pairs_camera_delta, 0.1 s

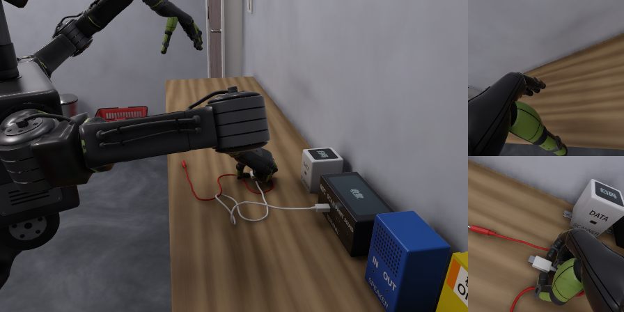R 55 61 1066, -8 72 69, 99 -2 12, 14, tips 17 27 106, 17 68 108, 6 43 74, -10 40 66, -22 39 59. L -158 -327 1209, 0 90 43, -85 22 -47, 96, tips 15 12 123, 21 -106 124, 4 -106 125, -13 -107 122, -28 -104 102. Base. Camera 512, 0 -90 -43

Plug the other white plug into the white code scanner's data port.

R: position x=-1 y=+1 z=+0 rotation rx=-0.1 ry=+0.1 rz=-0.2 grip=-5 thumb thumb_x=+0 thumb_y=+3 thumb_z=+0 index index_x=+0 index_y=-5 index_z=+0 middle middle_x=+0 middle_y=+0 middle_z=+0 ring ring_x=+0 ring_y=+0 ring_z=+0 little little_x=+0 little_y=+1 little_z=-1 | L: position x=+0 y=+0 z=+0 | base forward=+0 left=+0 turn_left=+0.0
